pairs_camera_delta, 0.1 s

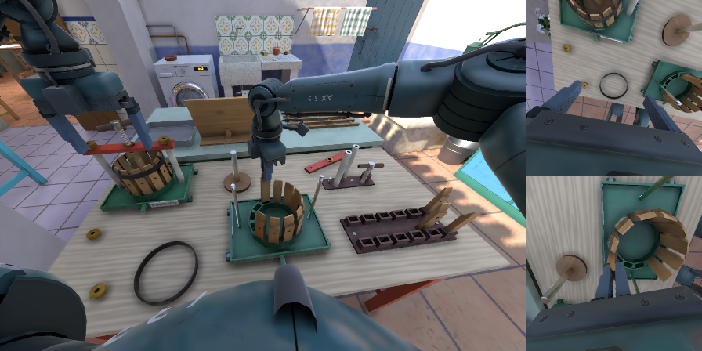R 9 -1 491, 0 74 67, 39 62 -68, 6. L -293 -62 346, -1 74 67, 99 -9 11, 110. Base. Head 7 43. Camera 510, 0 -73 -68

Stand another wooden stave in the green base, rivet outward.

R: position x=+0 y=+0 z=+0 rotation rx=+0.2 ry=+0.0 rz=+0.0 grip=-6 | L: position x=+0 y=+0 z=+0 | base forward=+0 left=+0 turn_left=+0.0
